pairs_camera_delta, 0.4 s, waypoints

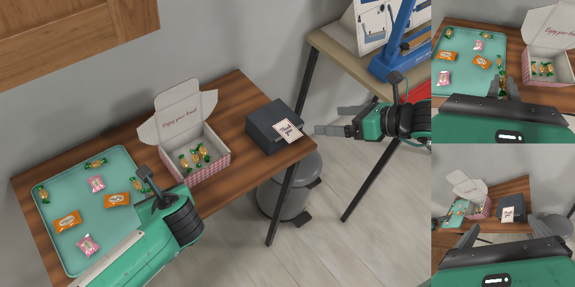R 274 -55 868, -72 -5 69, 65 -41 64, 110. L -139 117 839, -36 -9 93, 87 -40 30, 17. Base. Camera 1651, 0 -59 -81

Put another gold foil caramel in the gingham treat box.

R: position x=+0 y=+0 z=+1 rotation rx=-0.1 ry=+0.0 rz=+0.0 | L: position x=+48 y=-77 z=+20 rotation rx=-6.0 ry=+3.4 rz=+0.0 grip=-4 | base forward=+0 left=+0 turn_left=+0.0
